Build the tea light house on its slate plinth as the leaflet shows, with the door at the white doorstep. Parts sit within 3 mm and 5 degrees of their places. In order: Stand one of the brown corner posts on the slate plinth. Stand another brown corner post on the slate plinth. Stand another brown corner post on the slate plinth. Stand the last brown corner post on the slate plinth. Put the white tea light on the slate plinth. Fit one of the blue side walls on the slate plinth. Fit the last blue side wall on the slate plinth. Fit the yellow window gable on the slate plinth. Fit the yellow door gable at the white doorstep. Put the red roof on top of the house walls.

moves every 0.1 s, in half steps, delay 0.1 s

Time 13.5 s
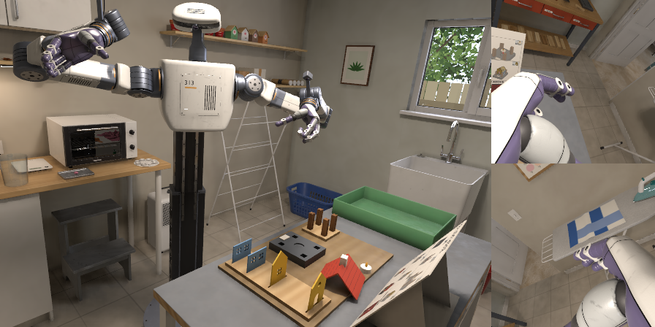C516 R405500439545542421411518459096t515488623i521606624m504606625r487607622l472604602e335506511 L539543498426544449437483576096t515512623i524395624m506394625r490460569l479462565e586545616

Lr500500498l501500497
R513500494501496502500 L506512499501496502500t500497501i500503501m500501500r500500499l500500497
R533500482502488504500 L520532499504486505500t500491503i499506502m500505501r500500498
R550512471503476505500 L534560497508474507500t500495501i500506501m500505500r500500499
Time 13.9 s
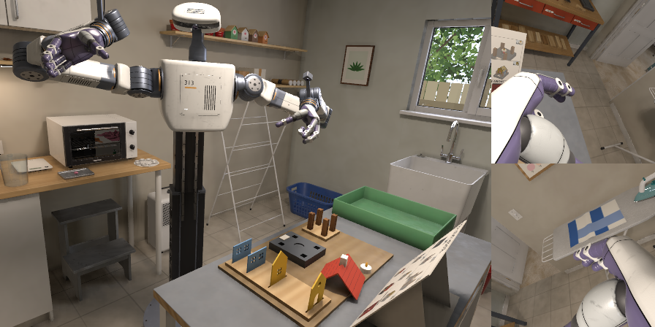C516 R408500438547543423412517457096t515488623i521606624m504606625r487607622l472604602e336506510 L540545498427544447435482574096t515509624i524398625m506396626r490460566l479461560e586546617

R555532467502466508500 L546582498511466508500t500496500m500504500
R544564472501460511500 L551594500513460509500t500497499i500502499m500504499
R524594482499458512500 L553598508513458509500t500496500i500503500m500504500
R506616490499458512500 L552598515513458509500t500495500i500504500m500510500
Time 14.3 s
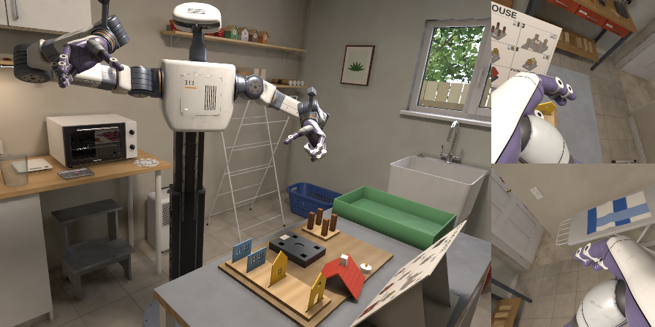C516 R417510433560547435423513437096t515488623i521606624m504606625r487607622l472604602e335510511 L550561498439544435421472555085t515503624i524403626m506402625r490460566l478461559e583552621

R498624496499458512500 L550598525512458507500t500494500i500504500m500505500
R498626496499458512500 L551598531513456505500t500495500i500510500m501510500
R502626495499458512500 L550598540513456505500t500495500i500504500m501505500
R503626492499458512500 L551598546515456504500t500495500i500510500m500506500e456548537
